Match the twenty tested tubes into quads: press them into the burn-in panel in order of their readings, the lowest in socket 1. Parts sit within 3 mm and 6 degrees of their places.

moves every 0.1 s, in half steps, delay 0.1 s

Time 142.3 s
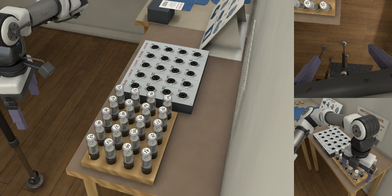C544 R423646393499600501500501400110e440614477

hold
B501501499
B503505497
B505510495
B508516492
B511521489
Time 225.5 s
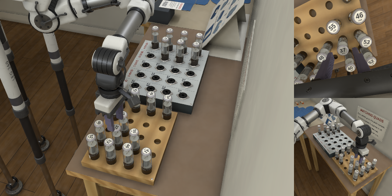C544 R473683413500600500456500410042e496618500

R502538502
R502556502
R500562500
R500560500
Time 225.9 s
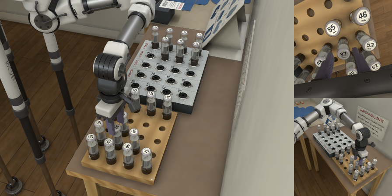C544 R473689414500600500456500410042e497621500

R500550500500500500479
R500532500
R500514500
R500504500
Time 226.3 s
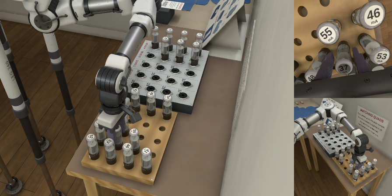C544 R473699414500600500456500410036e498626499

hold
hold
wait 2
R500480500
R500454500
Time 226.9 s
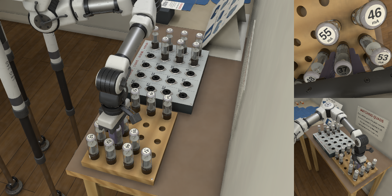C544 R473699414500600500456500410029e498626499

R500420500
R500398500
R500386498
R498384500500498500500
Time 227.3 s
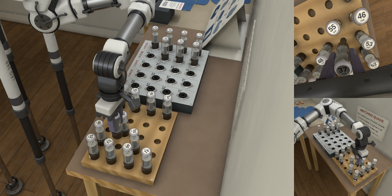C544 R473683414500600500456500410029e497619501

R499386506e491472507
R503392517500496500500e493480515
R512418549500496500500e496484546
R522448581500496500500
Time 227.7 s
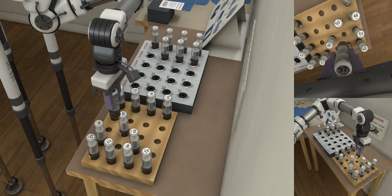C544 R474661416500600500458500409029e494612503

R528480606500496500500
R531500613502496502500
R531512613502496500500
R530516611502496500500e478514618
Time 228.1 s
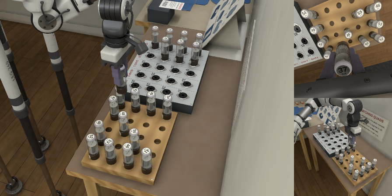C544 R479657437500600499460499408029e493612522

R529516613502496500500e467510618
R531516613502494502500e460514615
R531516613502494500500e457526610
R529516613502494500500
